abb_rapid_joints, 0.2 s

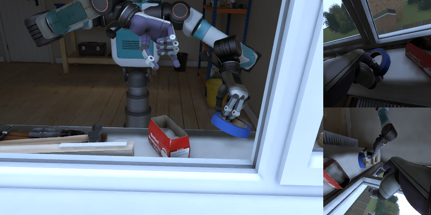R joints 91 15 -67 80 92 -55 -72, 626 141 248, 63 32 -71, -45 89 0, 24, tips 15 18 122, 15 77 123, 6 36 87, -9 32 78, -18 32 70. L joints 36 58 -23 114 44 -75 66, 569 313 76, 15 -30 -94, -89 -45 0, 13, tips 15 -34 122, 23 -61 123, 7 -62 123, -8 -28 68, -16 -30 60. Torso joints 310. Camera 1270 138 419, -91 -1 -41, -2 100 2
T_ROB_R: MoveAbsJ [91.3,15.2,-67.3,79.8,92.2,-55.4,-72.1], vmax, fine, tool0;
T_ROB_R: g_MoveTo 24.0;
T_ROB_R: Set_thumb [14.9,17.6,122.1];
T_ROB_R: Set_index [15.1,77.1,123.2];
T_ROB_R: Set_middle [6.3,36.1,87.1];
T_ROB_R: Set_ring [-8.8,31.6,78.5];
T_ROB_R: Set_little [-17.9,31.8,70.5];
T_ROB_L: MoveAbsJ [35.8,58.3,-23.1,113.5,43.6,-75.3,66.4], vmax, fine, tool0;
T_ROB_L: g_MoveTo 12.9;
T_ROB_L: Set_thumb [14.9,-33.6,121.6];
T_ROB_L: Set_index [23.3,-61.3,122.6];
T_ROB_L: Set_middle [7.3,-61.7,123.0];
T_ROB_L: Set_ring [-7.9,-28.4,68.4];
T_ROB_L: Set_little [-16.4,-30.3,59.5];
Set_torso [310.5];

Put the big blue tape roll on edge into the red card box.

T_ROB_R: MoveAbsJ [91.3,15.3,-67.3,79.9,92.1,-55.4,-72.0], vmax, fine, tool0;
T_ROB_R: g_MoveTo 24.2;
T_ROB_R: Set_thumb [15.0,17.1,121.7];
T_ROB_R: Set_index [14.9,77.3,123.1];
T_ROB_R: Set_middle [5.5,36.5,86.5];
T_ROB_R: Set_ring [-8.8,31.0,77.3];
T_ROB_R: Set_little [-18.1,32.2,70.5];
T_ROB_L: MoveAbsJ [31.6,59.3,-17.6,114.8,48.1,-68.8,69.0], vmax, fine, tool0;
T_ROB_L: g_MoveTo 0.5;
T_ROB_L: Set_thumb [18.2,-55.6,112.0];
T_ROB_L: Set_index [22.0,-50.1,119.7];
T_ROB_L: Set_middle [6.0,-49.6,117.8];
T_ROB_L: Set_ring [-7.9,-27.6,65.1];
T_ROB_L: Set_little [-16.1,-30.3,58.5];
